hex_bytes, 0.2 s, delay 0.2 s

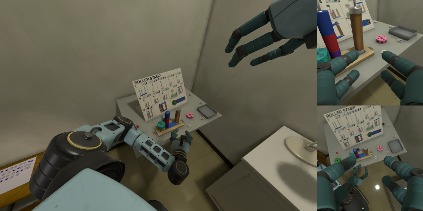R 199 74 264, -11 76 65, 99 0 16, 42, tips 19 -29 131, 19 29 131, -19 29 131, -19 -28 131. L 128 518 341, 24 26 93, 97 0 -25, 35, tips 19 26 131, 19 -26 131, -19 -26 131, -19 26 131. Base. Head 40 41. Camera 606, 0 66 75, 100 0 0

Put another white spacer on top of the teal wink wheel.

7FE8037FE800800800A0380080080080080080080080080080080080084A90F8BF9B27C776DAEE800800800800800800800800800800800800800800800800800
